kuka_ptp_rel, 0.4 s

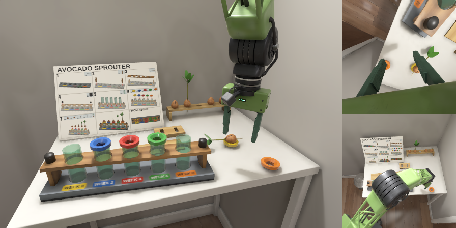R joints 10 39 104 0 37 -6, 832 -131 120, 0 0 -100, 6 100 0, 69. Torso joints 680. Base. Camera 310 -217 402, 79 47 -40, 51 -86 -1

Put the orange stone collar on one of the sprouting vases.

PTP_REL {A1 4.05, A2 5.88, A3 -8.28, A4 -0.23, A5 2.40, A6 -2.83}
